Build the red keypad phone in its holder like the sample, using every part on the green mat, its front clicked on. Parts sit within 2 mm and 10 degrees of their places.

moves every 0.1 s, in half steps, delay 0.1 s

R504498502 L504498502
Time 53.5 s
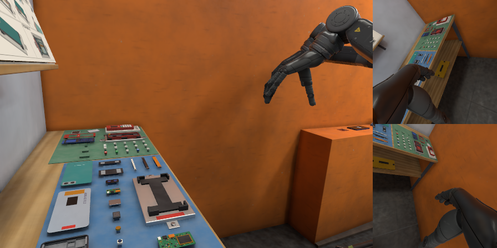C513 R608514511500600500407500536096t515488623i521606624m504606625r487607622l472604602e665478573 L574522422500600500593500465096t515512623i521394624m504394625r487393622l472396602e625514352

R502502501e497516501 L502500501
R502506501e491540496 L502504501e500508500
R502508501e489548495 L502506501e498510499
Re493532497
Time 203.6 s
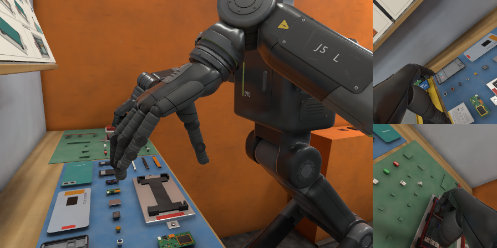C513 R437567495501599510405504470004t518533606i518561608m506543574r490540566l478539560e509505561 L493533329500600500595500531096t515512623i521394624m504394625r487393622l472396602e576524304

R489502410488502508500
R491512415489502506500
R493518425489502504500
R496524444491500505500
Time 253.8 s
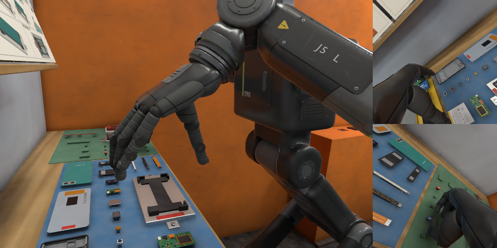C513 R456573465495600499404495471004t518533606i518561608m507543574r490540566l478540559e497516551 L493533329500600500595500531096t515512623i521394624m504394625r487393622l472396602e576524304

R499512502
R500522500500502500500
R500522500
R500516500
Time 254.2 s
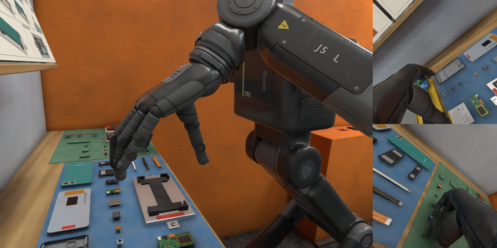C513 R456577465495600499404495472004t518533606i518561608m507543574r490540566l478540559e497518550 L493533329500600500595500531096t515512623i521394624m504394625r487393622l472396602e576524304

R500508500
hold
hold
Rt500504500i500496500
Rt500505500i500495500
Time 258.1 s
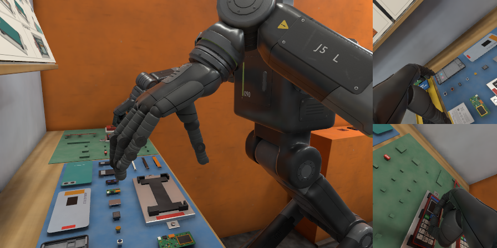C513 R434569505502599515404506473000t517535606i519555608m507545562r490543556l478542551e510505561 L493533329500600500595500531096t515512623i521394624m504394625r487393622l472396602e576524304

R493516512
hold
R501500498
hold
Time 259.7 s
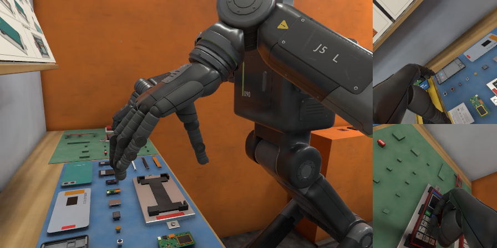C513 R434575506503599517404507474000t517535606i519555608m507545562r490543556l478542551e509507561 L493533329500600500595500531096t515512623i521394624m504394625r487393622l472396602e576524304

R500498496t501504498i501497498
Rt500501499i500499499
Rt500499500i500501500
Rt500498500i500502500
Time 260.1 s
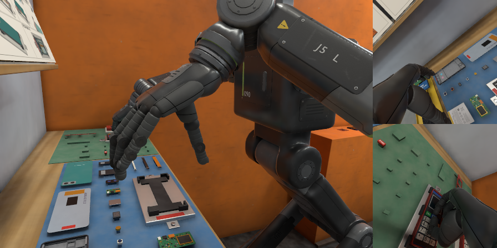C513 R433575506503599517404507474000t517535606i519555608m507545563r490543556l478542551e508507560 L493533329500600500595500531096t515512623i521394624m504394625r487393622l472396602e576524304

hold
Rt500501500i499502500m500499505r500499502l500500502
Rm500498507r500498506l501498505
Ri500501500m500498507r500499504l501496505
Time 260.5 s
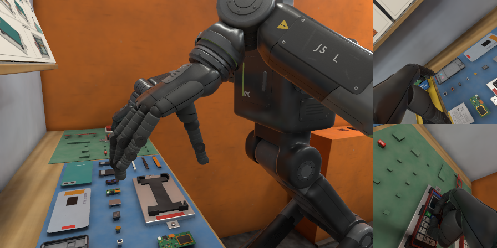C513 R433575506503599517404507474001t517534606i518558608m507544565r490542557l478542552e508507560 L493533329500600500595500531096t515512623i521394624m504394625r487393622l472396602e576524304

R500494500m499500506r500497504l501498505
R500488500m499501504r500498504l500500503
R501478494t500498500i500503500m500500502l500500503
R500472485497500501500m500501502
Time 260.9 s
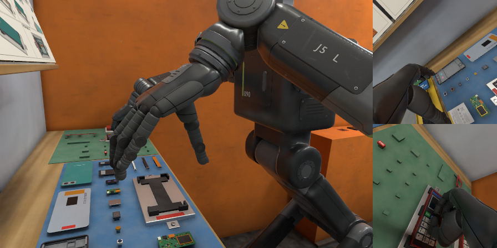C513 R433573506503599516404507474000t517535606i519559608m506543573r490539563l479539558e508506560 L493533329500600500595500531096t515512623i521394624m504394625r487393622l472396602e576524304

R498470464495500502500t500498500r500501502e484494491
R495472441493500501500
R493476421492498503500
R493486410492498503500
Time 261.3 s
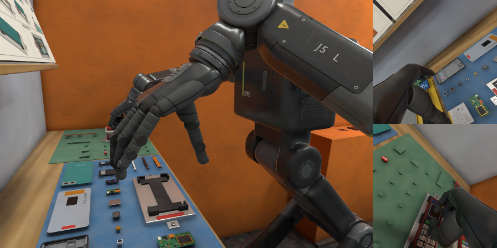C513 R433568497501599513404505474004t517533606i518561608m506544574r490540566l478539559e503507557 L493533329500600500595500531096t515512623i521394624m504394625r487393622l472396602e577524305

R493492405491498505500
R494496404491500505500
R494502404489500504500
R494506404489498504500
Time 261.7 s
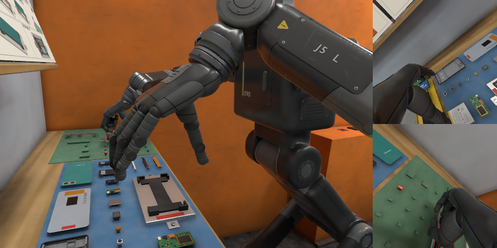C513 R431566477498600507404500473004t517533606i518561608m506544574r490540566l478539559e493512548 L493533329500600500595499531096t515512623i521394624m504394625r487393622l472396602e576524304

R494514413492498503500
R495520421492498503500
R497524442494500504500e475520463
R499524467494500504500
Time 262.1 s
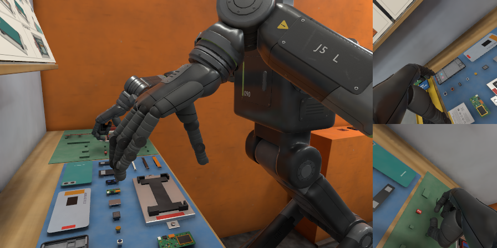C513 R429570459496600500404496472004t517533606i518561608m506544574r490540566l478539559e485518538 L493533329500600500595499531096t515512623i521394624m504394625r487393622l472396602e577524305

R500518485
hold
hold
hold
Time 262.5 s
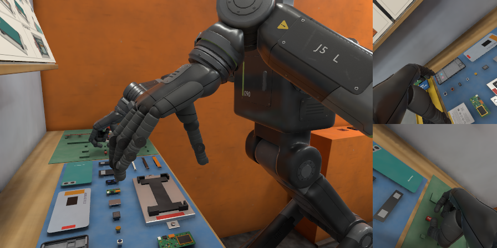C513 R429573456495600499404495472004t517533606i518561608m506544574r490540566l478539559e485519537 L493533329500600500595500531096t515512623i521394624m504394625r487393622l472396602e577524305

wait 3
R501498503
hold
hold
R502498501
hold
R502504501
R502516501
R502522501
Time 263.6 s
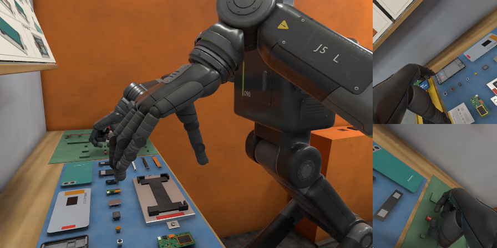C513 R429574456495600499404495472004t517533606i518561608m506544574r490540566l478539559e485520537 L493533329500600500595499531096t515512623i521394624m504394625r487393622l472396602e577524305

R502522501
R502514501
hold
hold
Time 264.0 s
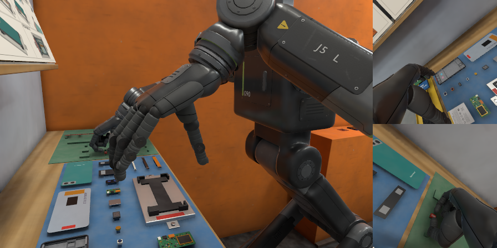C513 R429578456495600499404495472004t517533606i518561608m506544574r490540566l478539559e485522537 L493533329500600500595499531096t515512623i521394624m504394625r487393622l472396602e577524305

Rt500503500i500497500
R500498500t500505500i500495500
Ri500495500
Rt500502500i500495500
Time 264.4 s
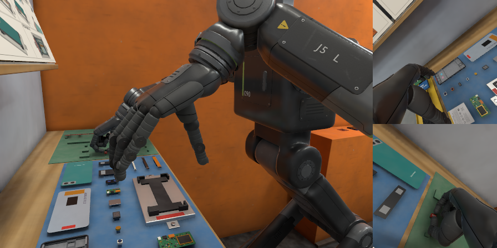C513 R429578456495600499404495472000t517537606i518557608m506544574r490540566l478539559e485522537 L493533329500600500595499531096t515512623i521394624m504394625r487393622l472396602e577524305

Rt500496500i500499499
Rt501499499i501497498m500500499r500500499
R501500503t501504498i501495497m500500497r500500497l501500497
Ri501495498m500500497
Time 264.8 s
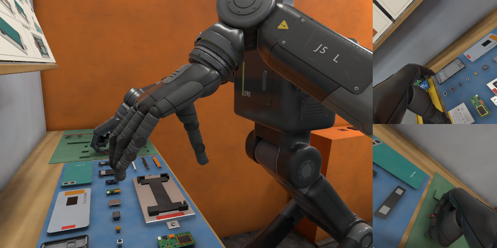C513 R429578456495600498404495472000t518535606i519555607m506544573r490540565l479539559e485522537 L493533329500600500595499531096t515512623i521394624m504394625r487393622l472396602e577524305

Rt500504498m500500497r500500497
Rm500500497r500500497l501501497
Rm500500497
Rm500500497r500500497l500500498
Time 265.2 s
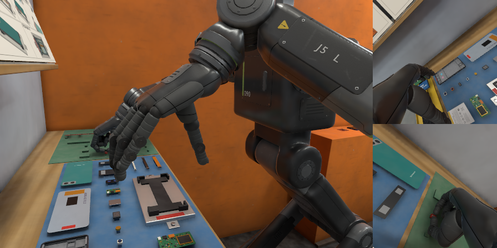C513 R429578456495600498404495472000t518535606i519555608m506544569r490540561l479540555e485522537 L493533329500600500595499531096t515512623i521394624m504394625r487393622l472396602e577524305

Rm500500497r500501497l500500498
hold
R500494500m500500497r500501498l500501498
R500488500
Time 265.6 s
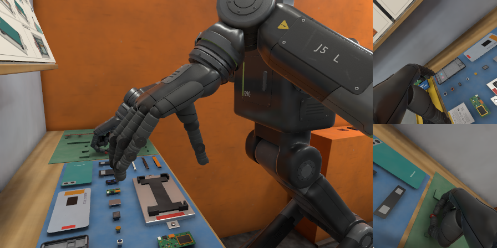C513 R429578456495600499404495472000t518535606i519555608m506544566r490541558l479540553e485522537 L493533329500600500595499531096t515512623i521394624m504394625r487393622l472396602e577524305

R500476504500498500500
R502466512503500499500m500501498r500501499l500501499
R504458532505500498500
R506456557506500496500
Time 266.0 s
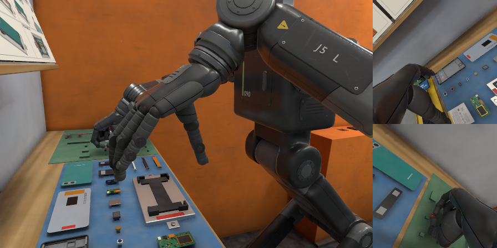C513 R429572459496600500404496471000t518535606i519555608m506545563r490542556l478541551e486519539 L493533329500600500595499531096t515512623i521394624m504394625r487393622l472396602e577524305

R504460582508500497500r499501499
R506470596508502497500
R506480607508502497500
R505488609509500495500
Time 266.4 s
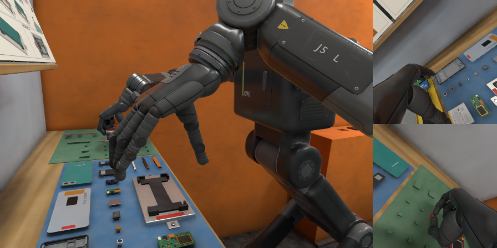C513 R430566478498600506404500472000t518535606i519555608m506545562r490542556l478542551e495512550 L493533329500600500595499531096t515512623i521394624m504394625r487393622l472396602e577524305

R505496609509500495500
R507502605509502495500
R506510598511502496500
R503516589508500497500
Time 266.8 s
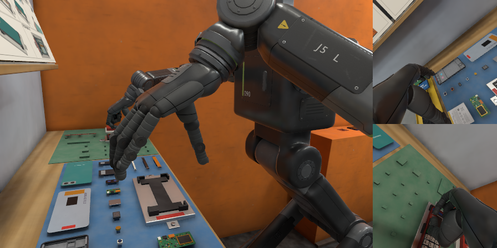C513 R432566500501599512404505473000t518535606i519555608m506545562r490542556l478542551e507506559 L493533329500600500595500531096t515512623i521394624m504394625r487393622l472396602e577524305

R504522567505500498500
R503524543505500498500
R503518519
R501508507
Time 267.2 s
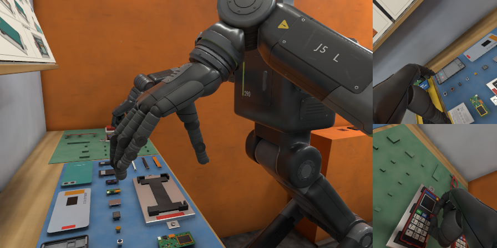C513 R432571510503599516404507473000t518535606i519555608m506545562r490542556l478542551e511505562 L493533329500600500595500531096t515512623i521394624m504394625r487393622l472396602e577524305

R499502502
hold
hold
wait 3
R500498496
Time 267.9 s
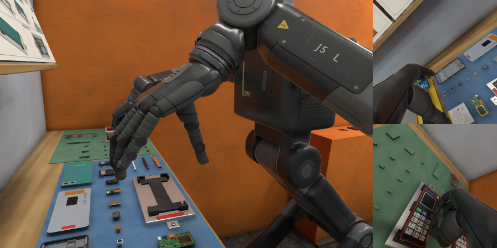C513 R432571510503599516404507473000t518535606i519555608m506545562r490542556l478542551e511505562 L493533329500600500595500531096t515512623i521394624m504394625r487393622l472396602e577524305

hold
hold
hold
R502506501502500505500
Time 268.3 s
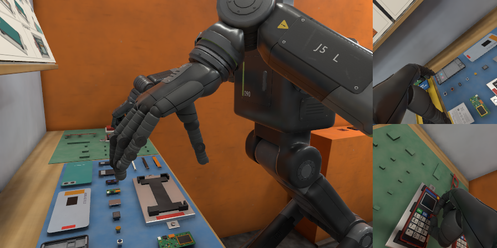C513 R432571510503599516404507473000t518535606i519555608m506545562r490542556l478542551e511505562 L493533329500600500595500531096t515512623i521394624m504394625r487393622l472396602e577524305

R502516501503500508500
R502516501
R502510501
R500504500
